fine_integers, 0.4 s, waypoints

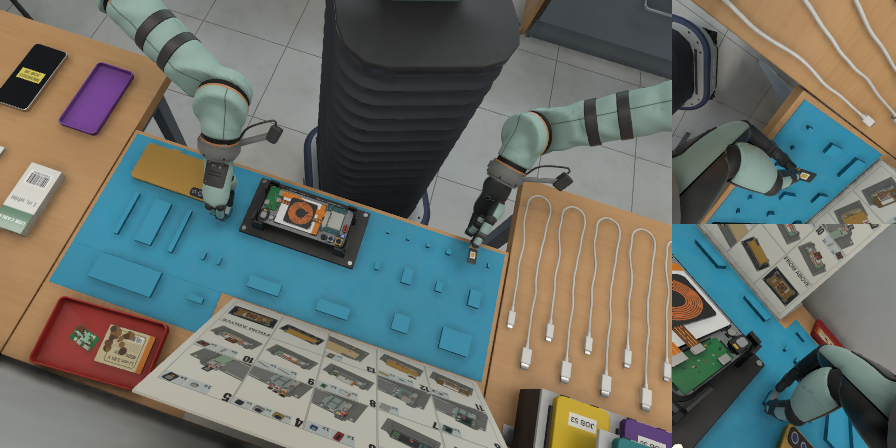R 339 -361 19, 0 0 -100, 94 -33 1, 6, tips 12 27 105, 13 53 106, 6 38 53. L 431 65 40, 86 -51 -6, 9 4 99, 0, tips 14 -35 104, 15 -44 105, 5 -38 52. Base. Camera 647 -244 724, -36 10 -93, 7 99 8
33927,-36077,1944,25608,18125,45,560,1227,2715,10468,1269,5299,10551,550,3771,5307,43098,6464,4017,14216,8912,7258,0,1402,-3478,10361,1485,-4406,10498,547,-3789,5229,0,0,0

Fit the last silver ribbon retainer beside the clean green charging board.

33824,-35605,5262,25652,18151,151,0,1344,3901,10099,1369,4299,10251,548,3785,5297,43097,6462,4016,14218,8911,7260,6,1555,-4282,10081,1596,-3425,10103,546,-3791,5220,-1,4,4
